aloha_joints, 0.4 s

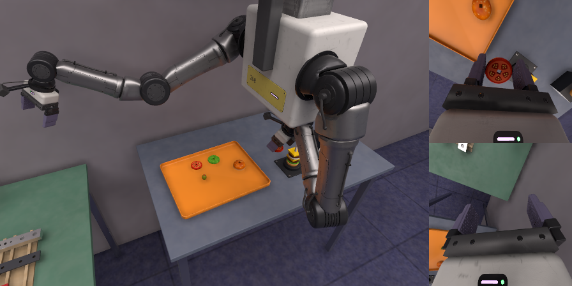R joints 63 0 10 54 -11 -90 136, 768 -290 389, 44 -8 -89, 51 -80 33, 94. L joints 0 16 -112 135 -24 -100 -143, -36 -38 172, 18 -38 -91, -91 -41 0, 52. Torso joints 558. Base. Camera 525 584 846, -32 -70 -64, -91 41 0
[0.006, 0.285, -1.962, 2.349, -0.413, -1.742, -2.502, 0.56, 1.105, -0.008, 0.168, 0.942, -0.188, -1.567, 2.365, 1.00, 0.558, 0.000, 0.000, 0.000]

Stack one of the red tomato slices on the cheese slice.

[-0.089, 0.250, -2.134, 2.261, -0.515, -1.729, -2.541, 0.45, 1.107, -0.008, 0.168, 0.939, -0.188, -1.565, 2.366, 1.00, 0.558, 0.000, 0.000, 0.000]
